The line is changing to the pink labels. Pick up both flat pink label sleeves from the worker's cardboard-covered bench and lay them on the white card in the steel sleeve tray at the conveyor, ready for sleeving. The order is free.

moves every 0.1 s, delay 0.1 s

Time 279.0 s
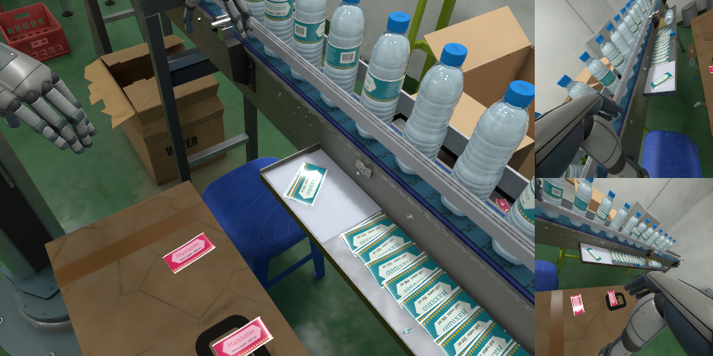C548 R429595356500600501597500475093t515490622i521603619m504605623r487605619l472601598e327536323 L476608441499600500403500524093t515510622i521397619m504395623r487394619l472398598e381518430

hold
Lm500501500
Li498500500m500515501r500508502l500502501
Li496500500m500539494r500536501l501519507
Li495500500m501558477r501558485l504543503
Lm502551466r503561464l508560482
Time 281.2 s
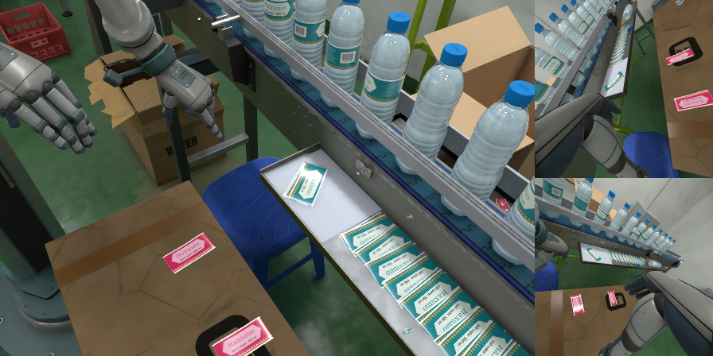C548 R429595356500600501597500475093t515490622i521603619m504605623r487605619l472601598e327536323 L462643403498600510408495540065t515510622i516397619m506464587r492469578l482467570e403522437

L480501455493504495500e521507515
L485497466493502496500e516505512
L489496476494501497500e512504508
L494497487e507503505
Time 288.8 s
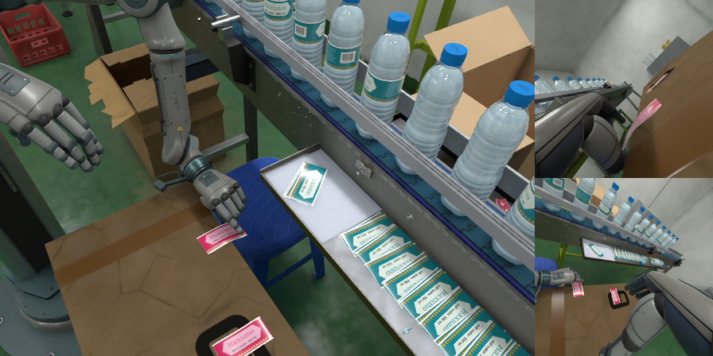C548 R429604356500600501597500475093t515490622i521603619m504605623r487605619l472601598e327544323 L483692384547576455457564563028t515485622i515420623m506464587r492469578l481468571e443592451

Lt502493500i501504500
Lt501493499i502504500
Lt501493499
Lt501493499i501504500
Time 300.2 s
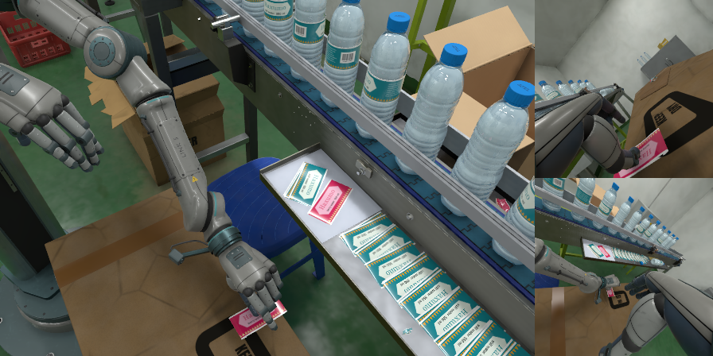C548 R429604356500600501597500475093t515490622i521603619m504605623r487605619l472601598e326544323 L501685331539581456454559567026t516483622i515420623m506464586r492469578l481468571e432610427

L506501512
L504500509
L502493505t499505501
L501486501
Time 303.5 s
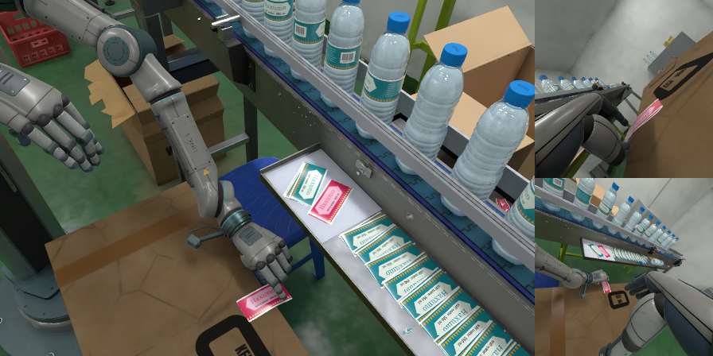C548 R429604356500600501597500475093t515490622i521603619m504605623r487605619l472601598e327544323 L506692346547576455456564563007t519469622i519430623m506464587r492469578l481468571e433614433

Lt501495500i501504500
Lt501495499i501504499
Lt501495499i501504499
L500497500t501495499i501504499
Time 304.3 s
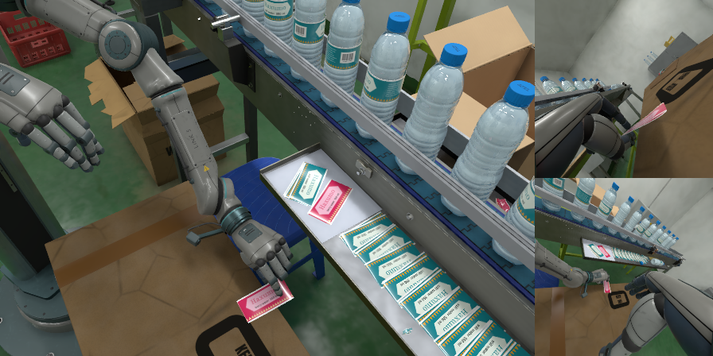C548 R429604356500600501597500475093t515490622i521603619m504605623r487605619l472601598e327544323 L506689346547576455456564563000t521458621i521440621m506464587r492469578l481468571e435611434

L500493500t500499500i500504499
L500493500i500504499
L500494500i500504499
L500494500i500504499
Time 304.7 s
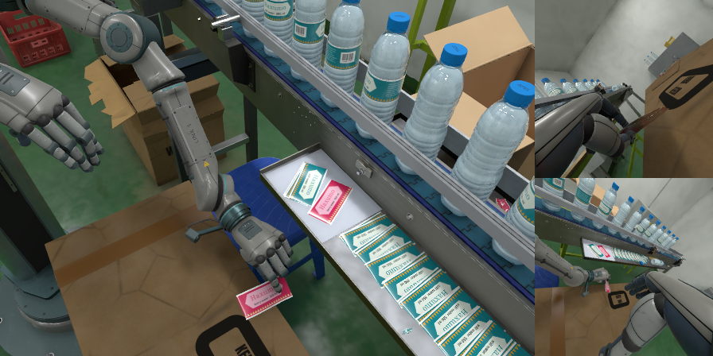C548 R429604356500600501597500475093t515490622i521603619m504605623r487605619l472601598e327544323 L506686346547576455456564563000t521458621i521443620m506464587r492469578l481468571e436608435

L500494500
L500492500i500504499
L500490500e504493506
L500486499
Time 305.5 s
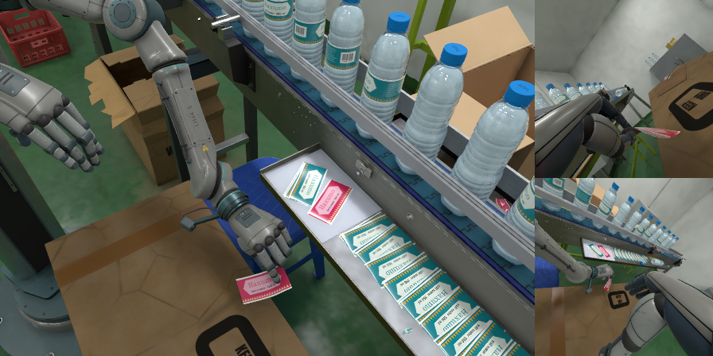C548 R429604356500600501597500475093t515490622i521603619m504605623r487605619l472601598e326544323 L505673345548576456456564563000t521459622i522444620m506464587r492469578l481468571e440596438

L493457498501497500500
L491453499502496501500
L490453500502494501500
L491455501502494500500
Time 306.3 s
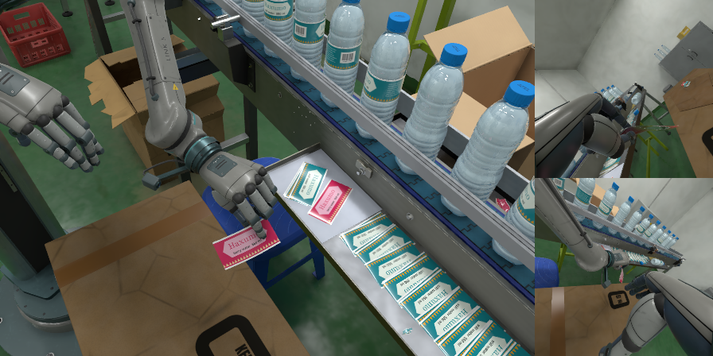C548 R429604356500600501597500475093t515490622i521603619m504605623r487605619l472601598e327544323 L498637346552578466447561559000t521459622i522444620m506464587r492469578l481468571e435564442

Li499504499
L500500499
hold
hold
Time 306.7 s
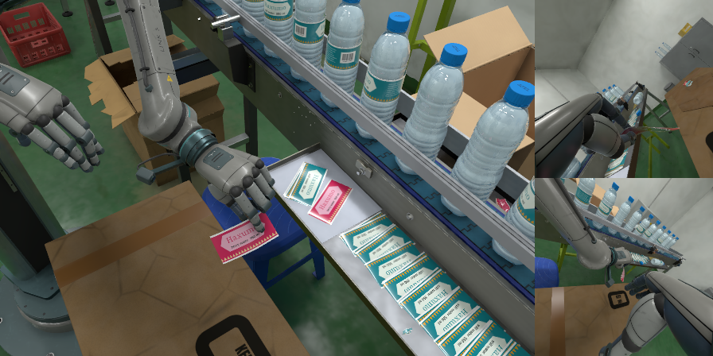C548 R429604356500600501597500475093t515490622i521603619m504605623r487605619l472601598e327544323 L498636346552578467447561559000t521460622i521445621m506464587r492469578l481468571e434563442

hold
hold
L500499499
hold
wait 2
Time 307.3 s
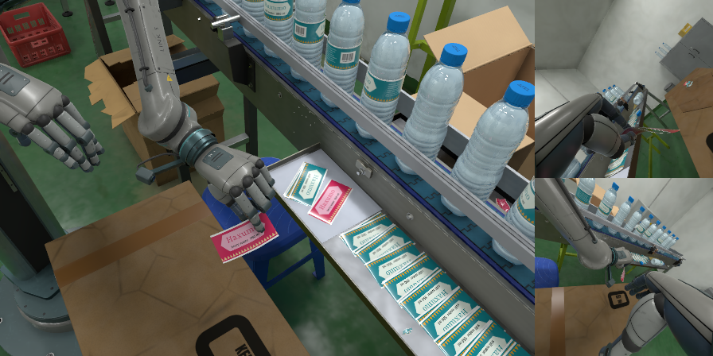C548 R429604356500600501597500475093t515490622i521603619m504605623r487605619l472601598e326544323 L498636346552578467447561559000t521460622i521445621m506464587r492469578l481468571e434562442

hold
L509500507500499500500
L518500514500498500500
L525499519501497500500
L530499522501497500500
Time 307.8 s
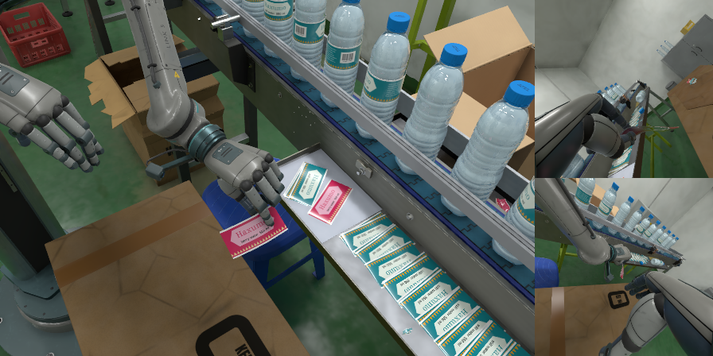C548 R429604356500600501597500475093t515490622i521603619m504605623r487605619l472601598e326544323 L505635351553579469445560558000t521460622i521445621m506464587r492469578l481468571e435563444

L534498525501496500500
L536499527502496501500
L538499527502496501500
L539499528501495500500
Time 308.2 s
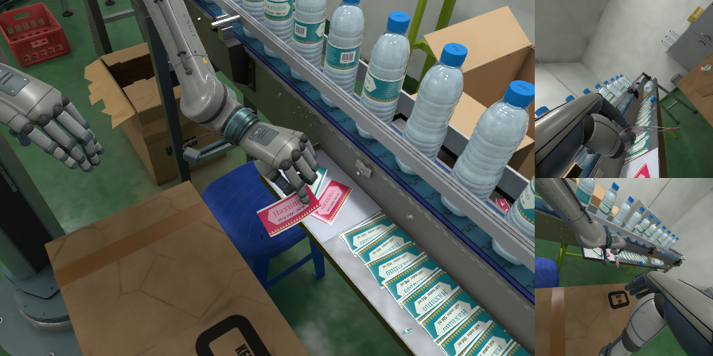C548 R429604356500600501597500475093t515490622i521603619m504605623r487605619l472601598e326544323 L520635362554580474442558556000t521460622i521445621m506464587r492469578l481468571e437566448

L537501527501496500500e506513508
L534505526501496500500e507517508
L526516520501497500500
L518525514501498500500
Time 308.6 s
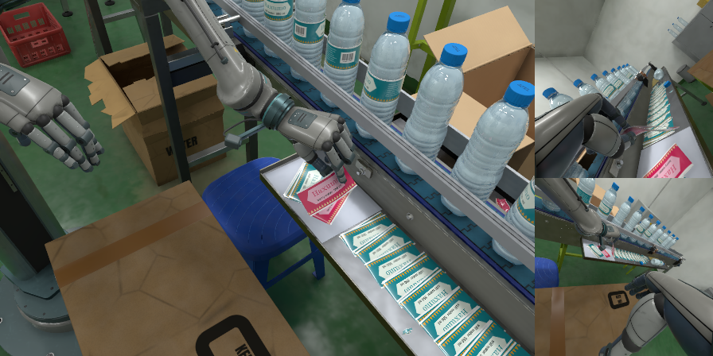C548 R429604356500600501597500475093t515490622i521603619m504605623r487605619l472601598e326544323 L535638373555580478438557554000t521460622i521445621m506464587r492469578l481468571e440573451

L509527506
L504524502
L501517501
L500512501
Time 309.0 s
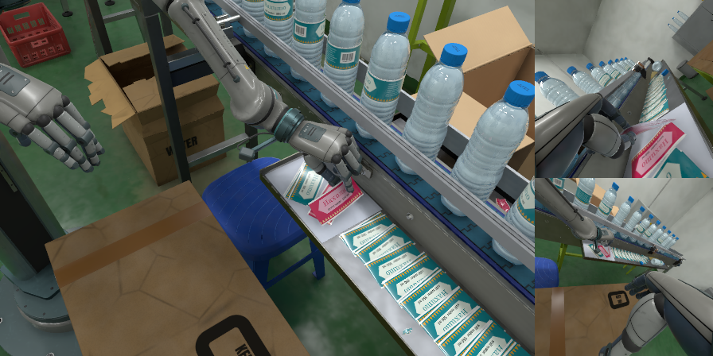C548 R429604356500600501597500475093t515490622i521603619m504605623r487605619l472601598e327544323 L537648374555581479438557554000t521460622i521445621m506464587r492469578l481468571e442581450

hold
L500502500
hold
hold
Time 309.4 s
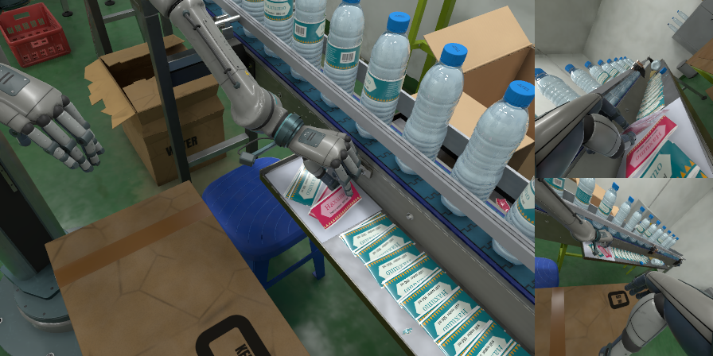C548 R429604356500600501597500475093t515490622i521603619m504605623r487605619l472601598e327544323 L537650375556580479438557554000t521460622i521445621m506464587r492469578l481468571e442582450

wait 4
L500497501t493523500i493479503
L499495501t492533498i490467501
L498493502t494528499i492473501
L497493503t499510499i498491499
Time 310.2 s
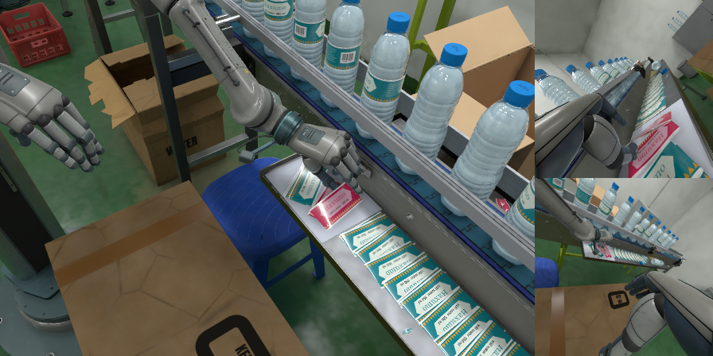C548 R429604356500600501597500475093t515490622i521603619m504605623r487605619l472601598e326544323 L537648375556580479438557554031t514487621i513418623m506464587r492469578l481468571e442581451

L496494504t501499501i502502500
L494495504t501496501
L493495505
L493494506i500501500
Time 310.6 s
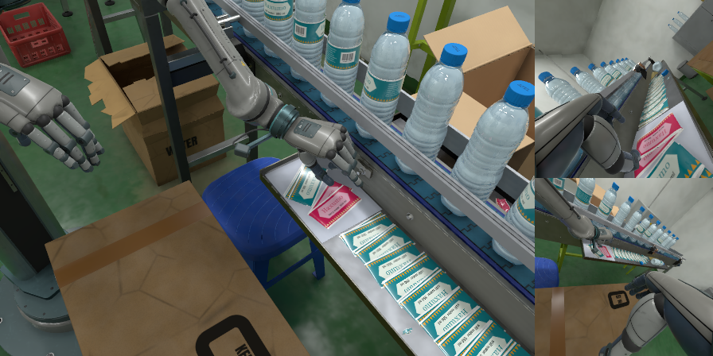C548 R429604356500600501597500475093t515490622i521603619m504605623r487605619l472601598e326544323 L535645377556580479438557554029t515485622i515419623m506464587r492469578l481468571e441577454

L494491506
L493488504
L490484497
L485484490
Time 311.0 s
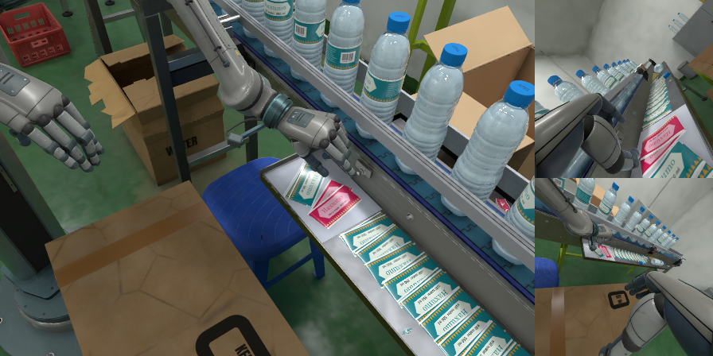C548 R429604356500600501597500475093t515490622i521603619m504605623r487605619l472601598e326544323 L531640378556580479438557554028t515485622i515420623m506464587r492469578l481468571e440571456

L476488481
L467492473499500501500e493483489
L462495469
L459496467499500501500
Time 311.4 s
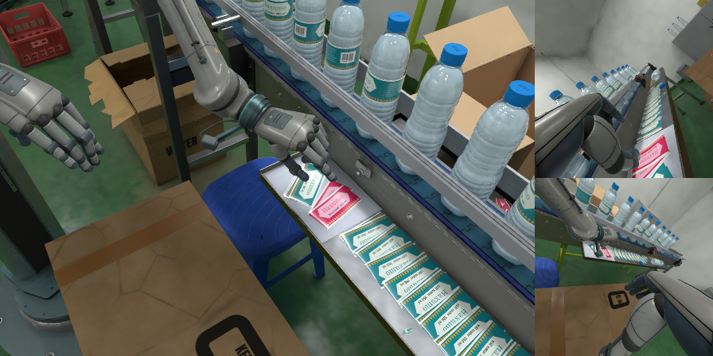C548 R429604356500600501597500475093t515490622i521603619m504605623r487605619l472601598e327544323 L518636368555580478438557553028t515485622i515420623m506464587r492469578l481468571e437563452

L458497466499501502500
L458496466498501502500
L461497469
L466498473499501501500e491494482
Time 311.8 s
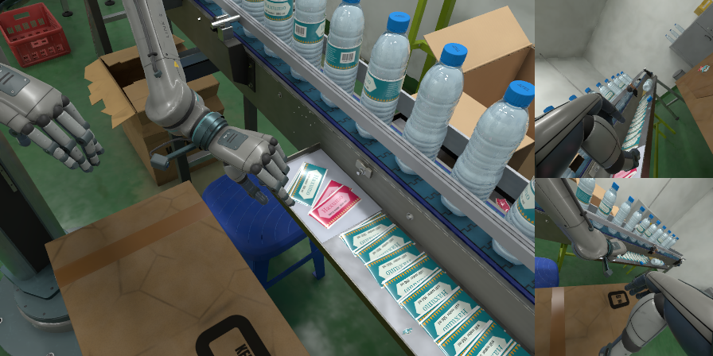C548 R429604356500600501597500475093t515490622i521603619m504605623r487605619l472601598e327544323 L500634354553581475437558552028t515485622i515420623m506464587r492469578l481468571e432557442

L474498478e494497487
L482498485
L489499491
hold
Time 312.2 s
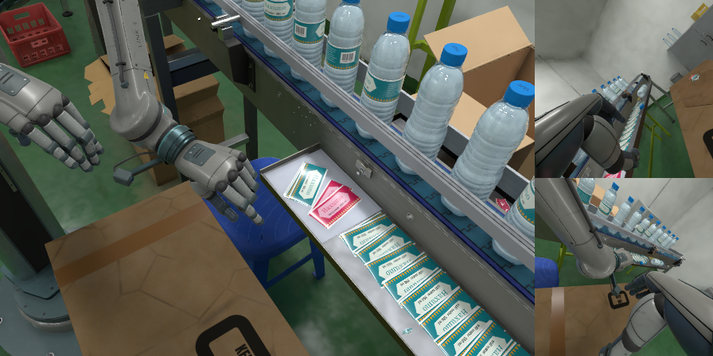C548 R429604356500600501597500475093t515490622i521603619m504605623r487605619l472601598e327544323 L492634347553581475437557552028t515485622i515420623m506464587r492469578l481468571e430556437

hold
hold
hold
hold
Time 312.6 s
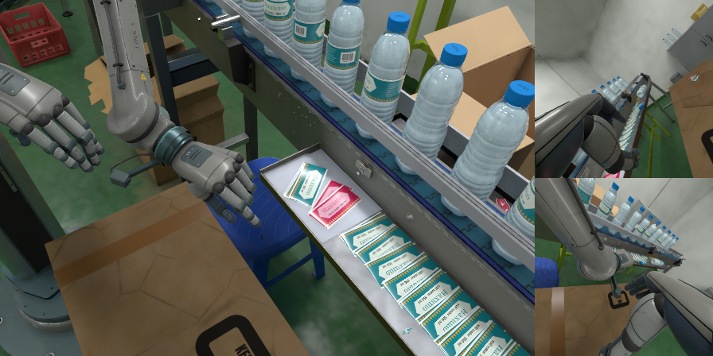C548 R429604356500600501597500475093t515490622i521603619m504605623r487605619l472601598e327544323 L492634347553581475437557552028t515485622i515420623m506464587r492469578l481468571e429556437

hold
hold
hold
hold
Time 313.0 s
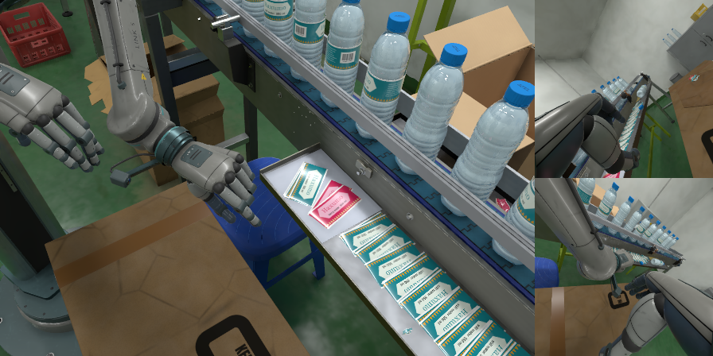C548 R429604356500600501597500475093t515490622i521603619m504605623r487605619l472601598e327544323 L492634347553581475437557552028t515485622i515420623m506464587r492469578l481468571e429556437

hold
hold
hold
hold
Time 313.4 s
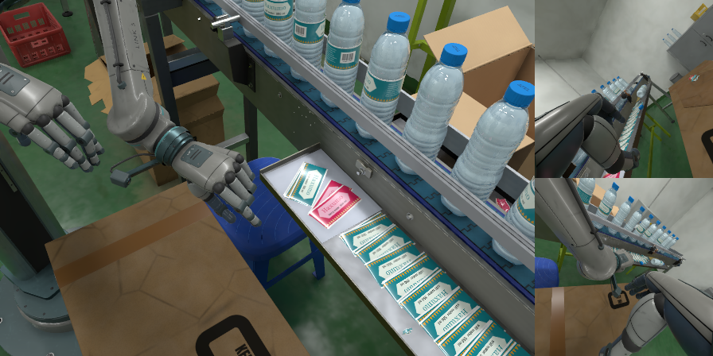C548 R429604356500600501597500475093t515490622i521603619m504605623r487605619l472601598e327544323 L492634347553581475437557552028t515485622i515420623m506464587r492469578l481468571e429556437

done
